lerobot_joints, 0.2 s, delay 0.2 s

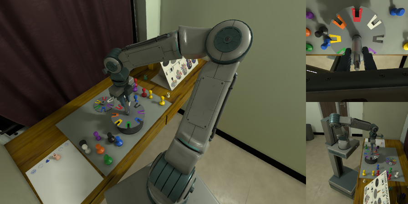R joints 70 42 92 123 -47 68 -161, 439 -11 189, 0 -1 -100, 45 -90 0, 24. Torso joints 558. Base. Camera -10 109 696, 56 -34 -75, -52 -85 0
{"j1.pos": 69.6, "j2.pos": 42.3, "j3.pos": 92.1, "j4.pos": 122.5, "j5.pos": -46.7, "j6.pos": 68.4, "j7.pos": -161.4, "grip.pos": 22, "t1.pos": 557.5, "forward.pos": 0.0, "left.pos": 0.0, "turn_left.pos": 0.0}

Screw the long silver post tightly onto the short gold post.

{"j1.pos": 68.6, "j2.pos": 44.6, "j3.pos": 91.7, "j4.pos": 123.2, "j5.pos": -49.2, "j6.pos": 68.7, "j7.pos": -159.4, "grip.pos": 17, "t1.pos": 558.7, "forward.pos": 0.0, "left.pos": 0.0, "turn_left.pos": 0.0}
